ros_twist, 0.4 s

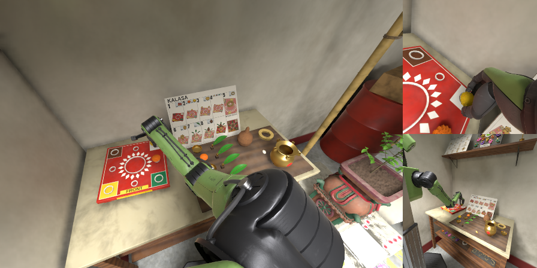R 651 -327 859, 1 -1 -100, 90 -44 1, 32, tips 15 22 124, 24 69 125, 7 68 125, -10 43 56. Base. Head -50 45. Camera 102 -62 1471, 46 -54 -71, -77 -64 0

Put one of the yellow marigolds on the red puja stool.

twist: {linear: {x: 0.107, y: 0.068, z: 0.020}, angular: {x: 0.02, y: 0.01, z: 0.24}}
gripper: {position: 0.017}
thumb: {thumb_x: 0.000, thumb_y: 0.000, thumb_z: 0.000}
index: {index_x: 0.000, index_y: 0.000, index_z: 0.000}
middle: {middle_x: 0.000, middle_y: 0.000, middle_z: 0.000}
ring: {ring_x: 0.000, ring_y: 0.000, ring_z: 0.000}
cmd_vel: {linear: {x: 0.000, y: 0.000}, angular: {z: 0.000}}
head: {pan: 0.00, tilt: 0.00}
